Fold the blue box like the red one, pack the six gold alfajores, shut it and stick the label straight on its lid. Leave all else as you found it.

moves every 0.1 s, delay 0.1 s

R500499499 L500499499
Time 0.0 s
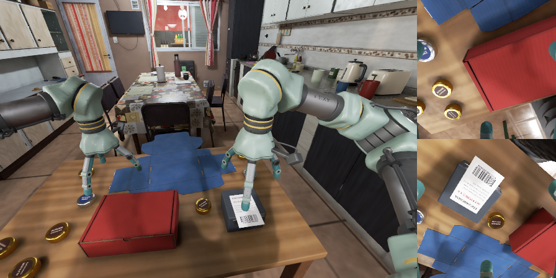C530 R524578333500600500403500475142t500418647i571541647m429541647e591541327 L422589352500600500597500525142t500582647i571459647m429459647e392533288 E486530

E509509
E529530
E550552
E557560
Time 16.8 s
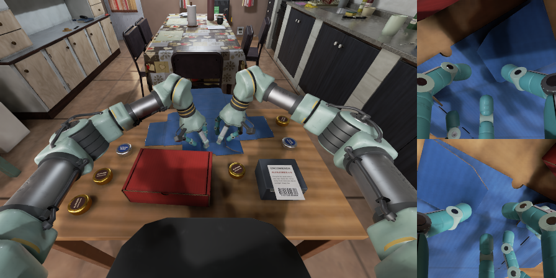C545 R510618370471596497405471491041t500472646i525514647m476514647e579568323 L490621368527596503404528492040t500528647i525486647m475486647e422573320 E500545

R496507499502500499500 L498501498
R504492498507500497500 L494493497505499503500t500507502
R510484498512500494500 L488484496511499507500
R515480498516501492500t500499501 L483479496515499511500t500505501
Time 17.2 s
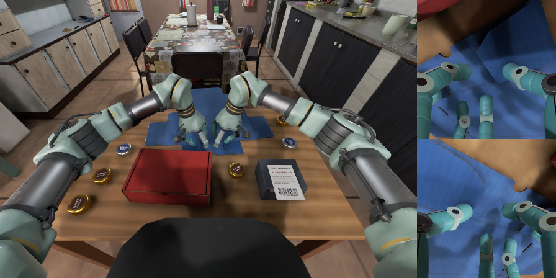C545 R509620370474597501404475490040t500473646i525514647m476514647e576569322 L489620368525597506404526492043t500532648i525486647m475486647e421573320 E500545

R517482497518502491500 L482481495516498512500
R518487497518502490500t500498501 L482486495516498512500t500498499
R519491499518503491500t500499500 L482491496516497511500t500495499
R519494500518503492500 L481494497517497511500t500495499
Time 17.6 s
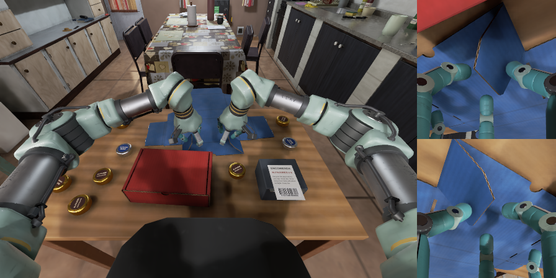C545 R516614370485596523401488488041t500472647i525514647m476514647e584565321 L483614367511596525401513494044t500533648i525486647m475486647e416567320 E500545

R520497500518503493500 L480497497517497510500e487487497
R524499500518503495500 L476499496517498509500t500498499
R526500500516502496500 L474501496515498507500
R520501499511501497500e518501491 L480501496511498504500
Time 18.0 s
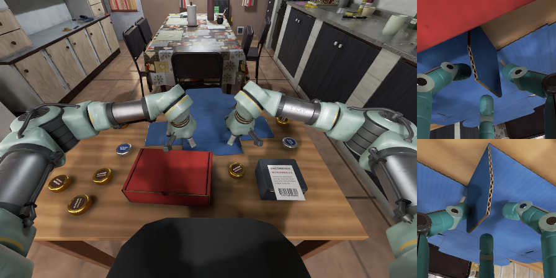C545 R523613371494590544401498490041t500471647i525514647m476514647e591564318 L475613367499590544400502492041t500529647i525486647m475486647e410563318 E500545

hold
L497499499
Rt500505500i496498500m504498500 Lt500496500i496502500m504502500
Rt500506500i495497500m505497500 Li495503500m505503500
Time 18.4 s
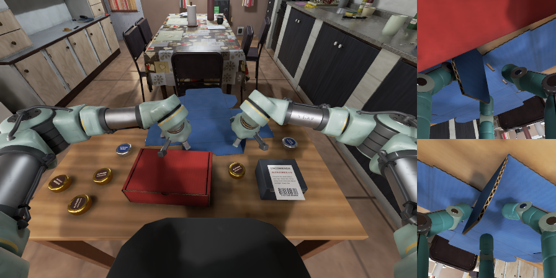C545 R527614372496586550400500490041t500471647i525514647m476514647e595564316 L471614367496586550400501491041t500528646i525486647m475486647e406563316 E500545

R500498499t500506500i495497500 Lt500495500
Rt500506500i495497500m505497500 Lt500495500i495503500m505503500
Rt500506500i495497500m505497500 Lt500495500i495503500m505503500
Rt500506500i495497500m505497500 Lt500495500i495503500m505503500
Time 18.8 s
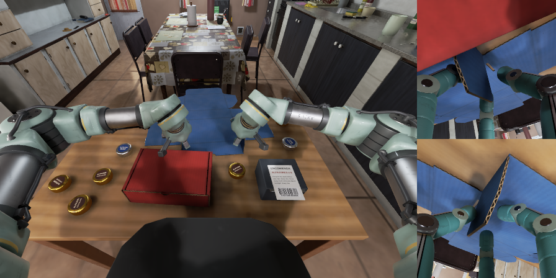C545 R527614372496587550400501490027t500479647i519511647m481511647e595564316 L471614367496586550400501491028t500522646i519489647m481489647e406563316 E500545

Rt500506500i495497500m505497500 Lt500495500i495503500m505503500
Rt500506500i495497500m505497500 Lt500495500i495503499m505503499
Rt500506500i495497500m505497500 Lt500495500i495503499m505503499
Rt500506500i495497500m505497500 Lt500495500i495503500m505503500
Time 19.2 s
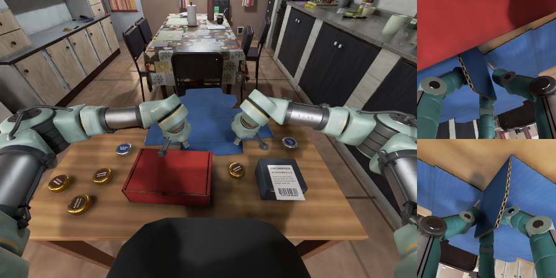C545 R527614372496587550400501490013t500486647i513507647m487507647e595564316 L471614367496586550400501491015t500516646i513493647m487492647e407563316 E500545

Rt500506499i495497499m505497499 Lt500495500i496502500m504502500
Rt500501499i494497499m506497499 Lt500495500i496502500m504502500
Ri499499499m506496499 Lt500499500i495503500m505503500
Lt500501500i497502500m500501500
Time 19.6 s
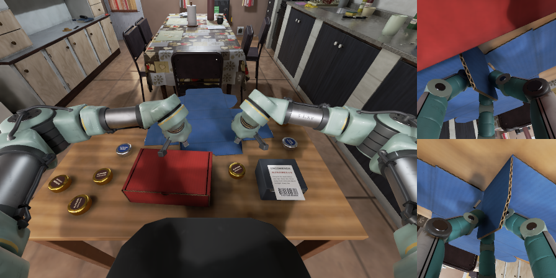C545 R527614372496587550400501490005t500489647i508505647m491506647e595564316 L471614367496586550400501491006t500511647i509494647m491494647e407563316 E500545

Rt500506498i496497498m503497498 Lt500495497i494504496m506504496
Rt500511495i489494494m509494493 Lt500488494i490507492m511507492
Rt500515493i484491490m514491489 Lt500485492i486509489m515509489
Rt500515492i484491489m515490488 Li487509491m513509491
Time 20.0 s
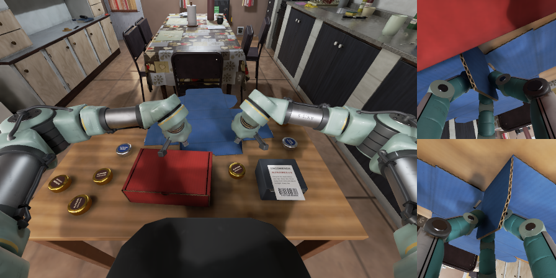C545 R527614372496587550400501490001t500490647i507504646m494505647e595564316 L471614367496586550400501491001t500510646i506496646m494496646e407563316 E500545

Ri485491490
hold
Rt500513493m514490490 Li488509491
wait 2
R503500500498500500500t500521487i476485481m523484481 L499501500497500500500t500479487i479515482m521515482
R506501502494500500500t500531477i466479466m533478465 L498502501494500499500t500470478i468521468m532521468
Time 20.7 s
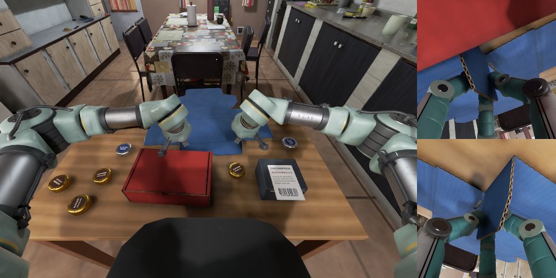C545 R527614372496587550400501490000t500491647i506504646m494505646e595564316 L471614367496586550400501491000t500510646i506496645m494496645e407563316 E500545

R506502505488500499500t500532476i465479464m535478463 L497503504488499499500t500469477i467521466m533521466
R504502507483499499500t500532476i466479464 L498503507483499499500t500469477i468521466
R501503510479499498500 L498504509478500499500i467520465m533520465
R500504512476500498500 L498505511476500498500
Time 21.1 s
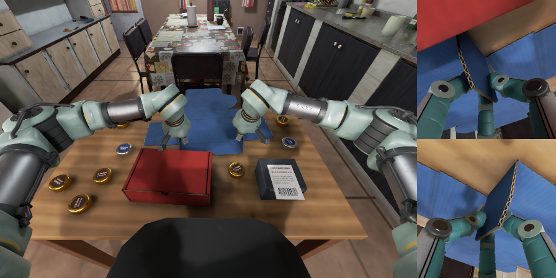C545 R529614374496593537401500490000t500492646i505504645m495504645e594562318 L471614369497593537401500490000t500508645i505496645m495496645e408562318 E500545

R499505512475500498500i466479464 L498506511475500498500t500470478
R499506512475500498500 L498507511475500498500m533521465
R500506514477500497500 L498507512476500498500
R499506515479500498500 L498507514479500498500
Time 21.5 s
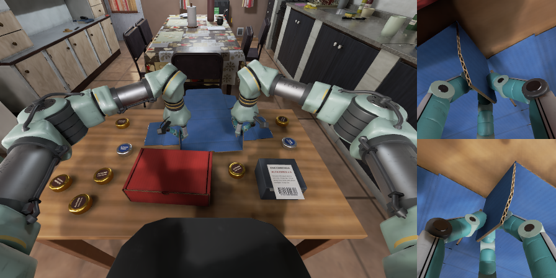C545 R529614377499600510401500490000t500492646i505504645m495504645e583557323 L470614372500600510400501490000t500508645i505496645m495495644e415559322 E500545

R499508519483500498500 L497509517483500499500t500471478
R499510521489500499500 L497511520488500499500
R499515520 L497516520491500500500
R499519518501500499500 L498519518493500500500
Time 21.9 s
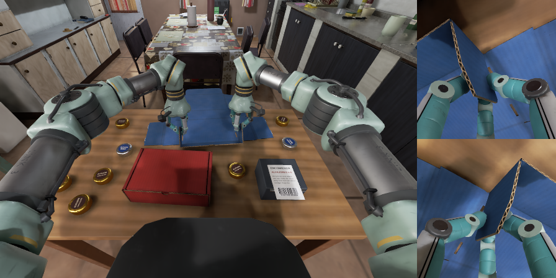C545 R528615383500600491401499490000t500492646i505504645m495505645e564554327 L470615378502600491400501490000t500508645i505496645m495495644e428556324 E500545

R499523515504500499500 L498523514497500500500
R500525511505500500500 L498525510501500500500
R500520506t500530477 L498521505503500501500
Rm535478463 L499513500502500501500
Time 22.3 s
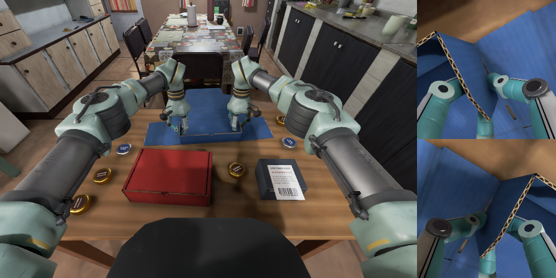C545 R527620389500600494401500490000t500492645i504505645m495505646e555556327 L469621383503599487400501490000t500507644i504495644m495495645e440558325 E500545

R500500496500500500500 L500501495500500501500
R501491492499500499500 L500492492499500500500
R502486489498500499500 L500487489
R502484487498500499500 L500485487
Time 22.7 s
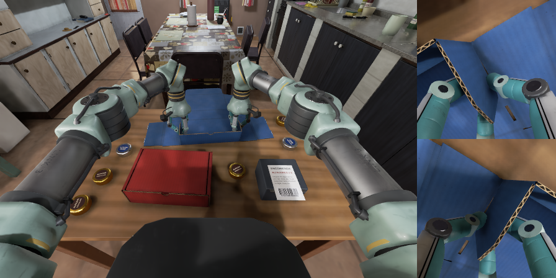C545 R527620388501600493401500490000t500492645i504505645m495505646e555557327 L469621382502599486400501490000t500508644i504495644m495495645e440558325 E500545

R502483485498500500500 L500484486502500501500
R501483484498500500500 L501483485504500501500
R502487480498502500500 L501486484503501500500
R502492476499503500500 L501492483502503500500
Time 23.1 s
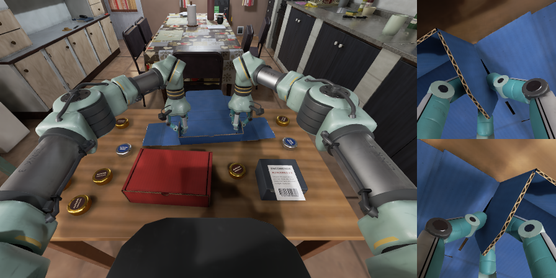C545 R528615383501600491401500490000t500492645i504505645m495505645e561554326 L469616378501599489400500490000t500508644i504495645m495495645e432556324 E500545

R503497474499504500500 L501497483500504500500
R503500476500504500500t500524484i473482475m528482474 L502500484500504500500t500473481i469520468m531520468
R502500483t500509495i490493493m511493493 L501501488t500478486i474517477m526517477
R500500490t500499500i501500500m499500500 Lt500485491i482512486m518512486
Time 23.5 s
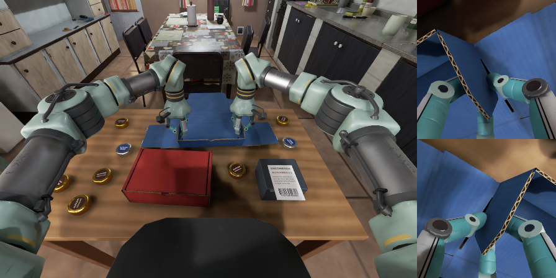C545 R529614376501600491400500494000t500492645i504505645m495505646e571553325 L470615373501600490400501495000t500508645i504495645m495495645e425555323 E500545

R499499496t500498500i501501500m498501500 L500499497t500495497i493504496m507504496
Ri501501499 L500499499t500500499i500500499m499500500
Ri500500499 Lt500500499m499500500
Rt500498499i502501499m499501499 Lt500499499i499500499m500500499
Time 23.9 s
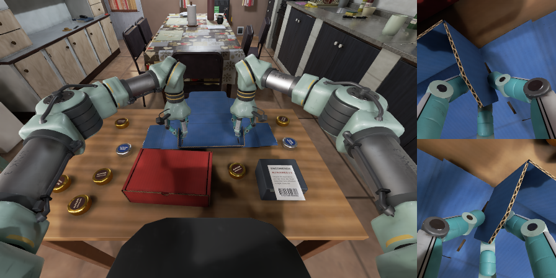C545 R529614374501600490400500495004t500489646i507506645m492506646e573554325 L470615372501600490400501495002t500510645i506494646m494494645e424556323 E500545

L501498498t500500499i500500499m500500499
R499498498 Lt500501499i501500499m499500499
Ri502500501m497501501 Lm499500500
Rt500497501i505501502m495502501 Lt500503500i502499500m498499500
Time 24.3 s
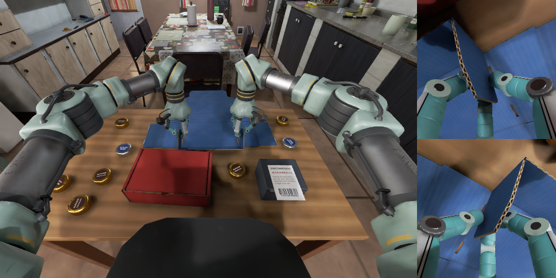C545 R529614374501600490400500495007t500487645i508507645m491507645e573554325 L470615372501599490400501495005t500512645i508494645m493494645e425556323 E500545

Rt500497501i505501502m495501501 L500499499m498499500
R499497501t500495501i506502501m494502501 L501497501501500500500t500505501i505497501m495497501
R499489510504500501500i505502500 L500489510504500499500i506497501m494497501
R499480520508500502500t500496500i504502500m496502500 L499479519509500498500t500505501i507497501m493497501
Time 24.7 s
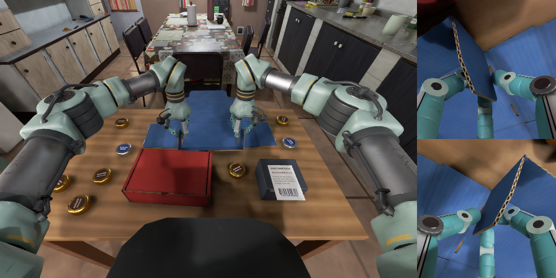C545 R528614375501600490400500495018t500483646i514508646m486509647e573553325 L471615372501600490400501495012t500516645i511492645m489492645e425556323 E500545

R504475526511500503500t500496500i504502500m496502500 L494474525511500498500t500505501i507498501m493498501
R511476525511500504500t500496500i504502500 L487474524512500497500t500505501i506498501m494498501
R527482520510500505500t500495500i505502500m496502500 L472481518510500496500t500505501i505498501m495498501
R543489514508500506500i504502500m496502500 L456488511508500495500t500504500i504498500m496498500
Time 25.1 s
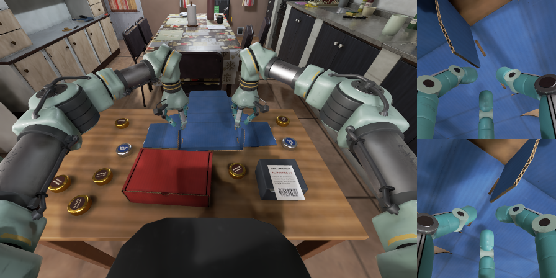C545 R530606384497600502400497495027t500478646i519511646m481511647e573550325 L468607381504600503400504496027t500522646i518489647m482489646e424552323 E500545

R556496508505500506500t500496500i504502500m496502500 L444496504505500494500t500505500i504498500m496498500
R562501504504500507500t500496500i504502500m496502500 L438502500504501494500t500503500i503498500
R561510501504499508500i503502500 L439511497504501492500t500503500i504498500m496498500
R556521499505499510500m498501500 L445521495505501491500t500502500
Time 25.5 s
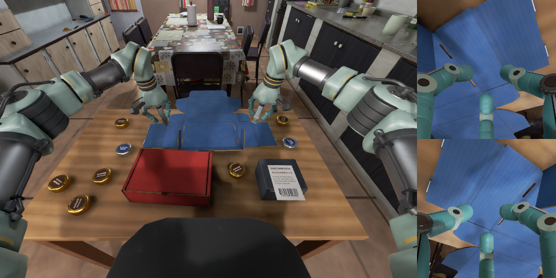C545 R549605388489599509401489494037t500473646i523513646m477513647e586551321 L449606383511599510401511497036t500527647i523487647m478487647e409553318 E500545

R544532497505499511500 L456532494505501489500
R532536496505499511500 L469537494506501490500
R518527496 L482528495504501493500
hold
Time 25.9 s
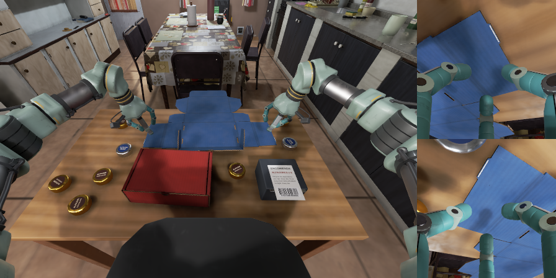C545 R563616388476596514403477492040t500472646i525514646m476514647e601560314 L435617382523596516403523499041t500528647i525486647m475486646e393562309 E500545

hold
hold
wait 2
R499504498 L500504500
R498509498 L499509501500501500500
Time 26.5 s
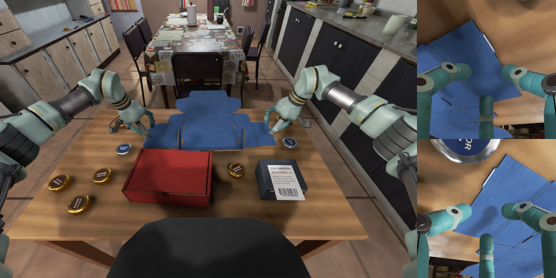C545 R564618388475596514403476491040t500472646i525514646m476514647e603563312 L434619381525596517403525499041t500528647i525486647m475485647e391566307 E500545

R498514497500501501500 L499513502
R497513497 L499513502
R495508498 L504509501
R491503498 L508503500
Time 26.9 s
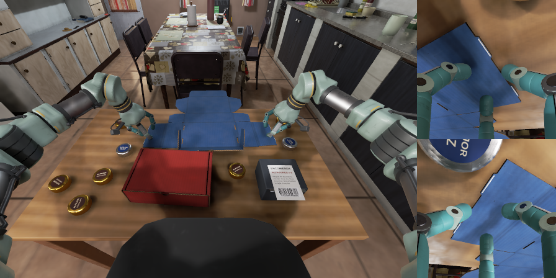C545 R564622387474596514403475492040t500472646i525514646m476514647e603565312 L433623382525596516403525500041t500528647i525486647m475485647e392568307 E500545

R488500498 L512501499
R488498498 L513500499500501499500
R492494499500500503500 L509496499500501496500t500501501
R496490499500499506500 L505492498500501493500
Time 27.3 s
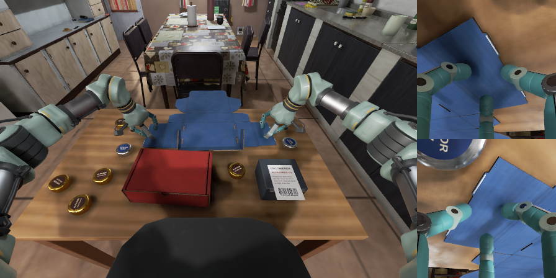C545 R561623387474595515404475492041t500472646i525514646m476514647e602566312 L436623383525596517403525500041t500528646i525486647m475485647e394568308 E500545

R498485499500498510500 L502487498500502490500t500499500
R498481498500498511500 L502482498500502488500t500497499
R495476497500498510500t500505499 L505476498501502490500t500495499
R491473497500499507500t500507499 L509473498501501492500t500493498
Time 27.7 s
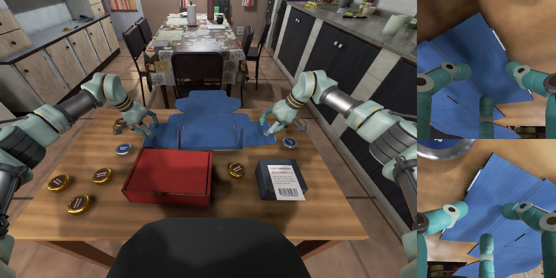C545 R560620387466593514406467491044t500467647i525514646m476514647e603566311 L437620383534593516406534502045t500534648i525486647m475485647e392568307 E500545

R486471498t500508498 L515471498t500492498
R481473498t500510498 L520471499t500490497
R475476498t500511497 L526475499t500488497
R470480498t500512497 L530479499t500487497
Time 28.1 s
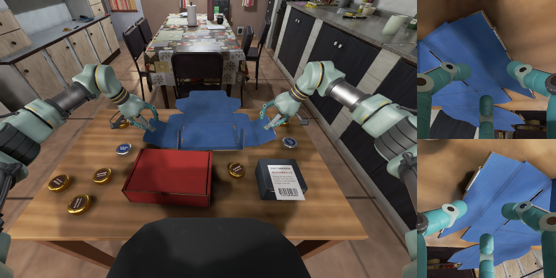C545 R557610387461591514408462491044t500466648i525514646m476514647e603562312 L440611383539591517408539503045t500535648i525486647m475485647e392565307 E500545

R467485498t500511497 L534485499t500488497
R471490498 L532490499t500490498
R496491499t500499500 L506491499t500500501
R520489502501500501500t500494502 L480488501501500500500t500505502
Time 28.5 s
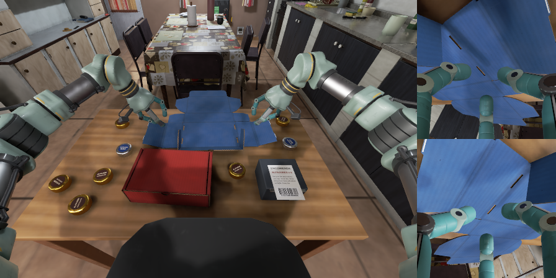C545 R547605386460591513408461490036t500478645i525514646m476514647e599560314 L450605383539590516408540503037t500522645i525486647m475485647e396563311 E500545

R524490520507500500500 L475490519507499501500t500507502
R510492541514501498500t500496501 L488493541513499503500
R495497557518501496500 L502498558518499504500
R490503561519502496500 L508503561519499505500t500501500
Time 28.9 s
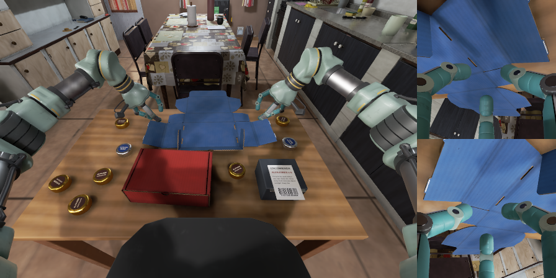C545 R552602393460590520408462488040t500473647i525514646m476514647e599558316 L445602390538590523408538505041t500528647i525486647m475485647e397561312 E500545

R486516547517501496500 L512515548517499504500
R482529529513501497500 L516529529513499503500
R481539509508501498500 L518539510508499502500
R482540497 L518540498
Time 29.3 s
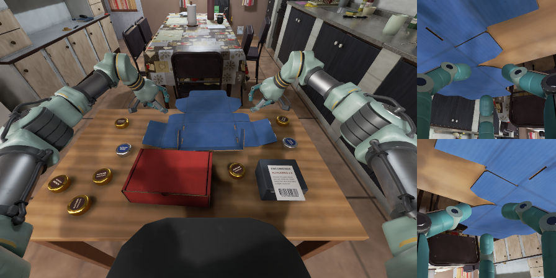C545 R547607411464586537407469482040t500472646i525514646m476514647e587561320 L448607407534585540406532511041t500529647i525486647m475485647e407564316 E500545

R489528493 L512528494
R495514495
L502502497
hold
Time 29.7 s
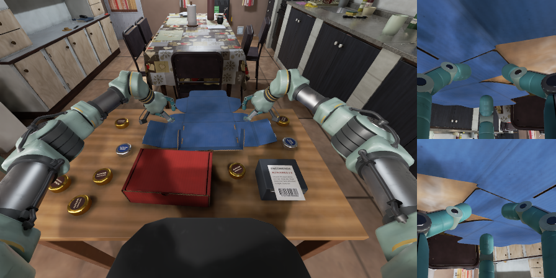C545 R542618411465585540406470482040t500472646i525514646m476514647e586569319 L453618408533584543406531512041t500529647i525486647m475485647e409571316 E500545

hold
hold
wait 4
R499508499 L500509498
R498517499 L500517498
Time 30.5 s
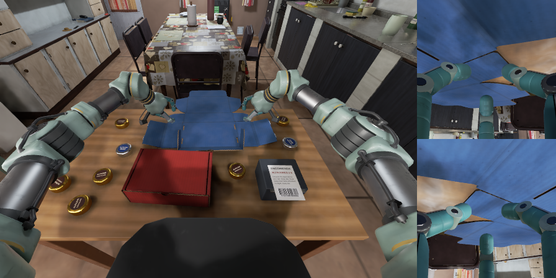C545 R543618411465585540406470482040t500472646i525514646m476514647e586569319 L453618407533584543406531512041t500529647i525486647m475485647e409571316 E500545

R495517499 L504517498
R492508499 L508508499
R489501498 L511501499
R489499497500499500500 L511500498
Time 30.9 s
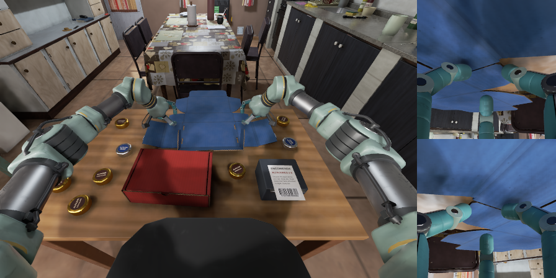C545 R541623411465585540406470482040t500472646i524514646m476514647e584572320 L454623408533584543406531512040t500528647i524486646m475485647e410574316 E500545

R492495498500498503500 L508497498500501497500
R494491498500496507500 L505492498500503493500
R496486498500495510500t500505499 L503487498500504490500t500496499
R497481497500495511500t500507499 L503482498500505489500
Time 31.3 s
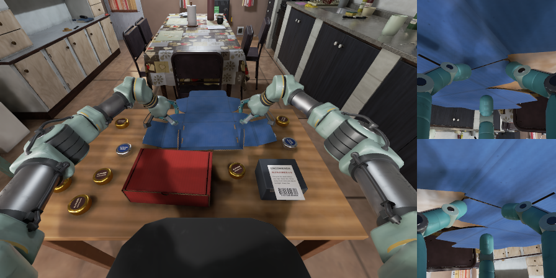C545 R539622411461583540408467480044t500466648i524514646m476514647e583572320 L456622408536583543407534513045t500534648i525486646m475485647e411574316 E500545

R494476496500496509500t500509498 L506477497500505491500t500492498
R490474496500497507500t500511498 L510474497500504493500t500490498
R484473497t500512497 L516472497t500488497
R483474497t500513497 L517473497t500487497
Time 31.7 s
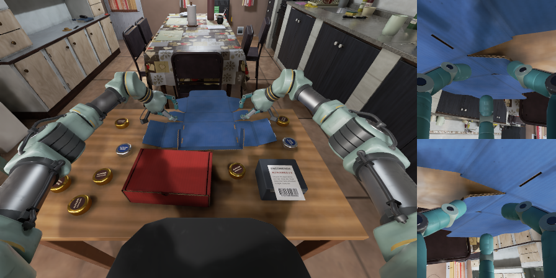C545 R538614411453579538412459476044t500466648i524514646m476514647e585570320 L457614408545579541411542517045t500535648i525486646m475485647e409573316 E500545

R499479497t500513497 L501479497t500486496
R519486497t500512497 L481486497t500487497
R525491499t500506498 L475492498t500494498
R517493499t500496501 L483493498t500504501
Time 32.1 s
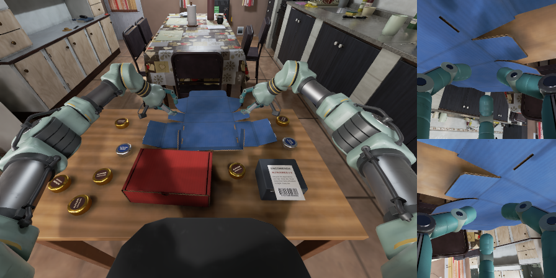C545 R540608410451579537413458476035t500479645i524514646m476514647e586566320 L455608407546579540411543518036t500521644i525486646m475485647e408569316 E500545

Rt500493502 Lt500507502
Rt500493502 L499498498
Lt500504501
hold
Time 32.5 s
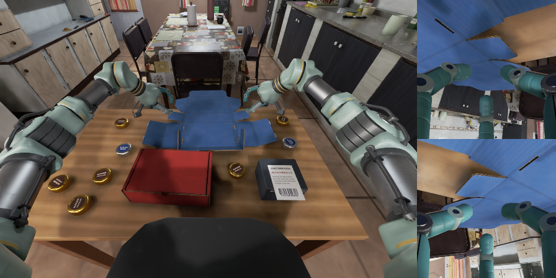C545 R542607411451579537413457476040t500473646i524514646m476514647e588565319 L452607407547579540412543518040t500527646i525486646m475485647e406568315 E500545

hold
R499499497
hold
R500499497
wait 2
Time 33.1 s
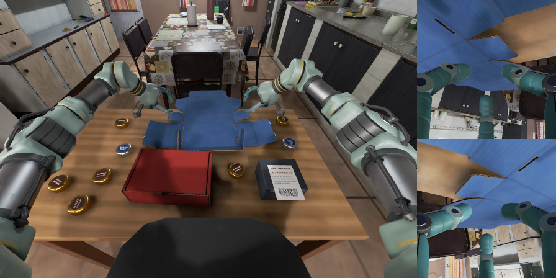C545 R542607410451579537413457476040t500472647i524514646m476514647e588566319 L453607407547579540412543518041t500529646i525486646m475485647e406568315 E500545

R483497498500501496500 L498501499500498504500
R466495498500503492500 L497504499500496507500
R452493497500505489500 L496506499500495510500
R451496498501505489500e466494512 L495508498500495510500
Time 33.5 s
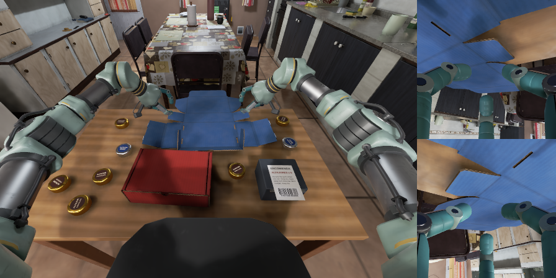C545 R535607410456581538410462477040t500472647i524514646m476514647e585565320 L452608407542581541409539515041t500529646i525486646m475485647e406568315 E500545

R450512498501504492500e461507511 L494515498
R453531497e462518508 L495524498
R467545497e470526503 L498532498500500499500
R484546498e479527500 L504533499500501498500
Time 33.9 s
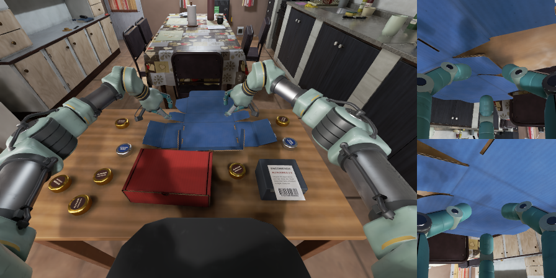C545 R519613410465585540406470481040t500472647i524514646m476514647e575566324 L450615407534584543406532512041t500529646i525486646m475485647e406569315 E500545

R496533498 L520522499
L534507499
L536487498
L530474499
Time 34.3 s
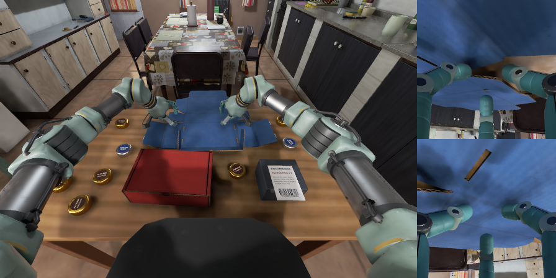C545 R517623410465584541406471481039t500473646i524514646m476514647e571573323 L457622407536583542407534513041t500529646i525486646m475485647e410574316 E500545

Rt500498501 L525468499
Rt500497501 L529470499t500499500
L534477500
Rt500496501 L538485500500499502500t500498500
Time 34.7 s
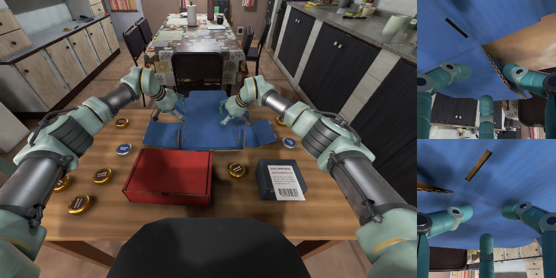C545 R517623410465584541406471481039t500473646i524514646m476514647e571573323 L467613408536583542407534513042t500530647i525486646m475485647e414570318 E500545

L539496500500498503500
L539505500500498504500t500497500
Rt500496502 L536514500500498505500
Rt500495502 L531521500500498505500
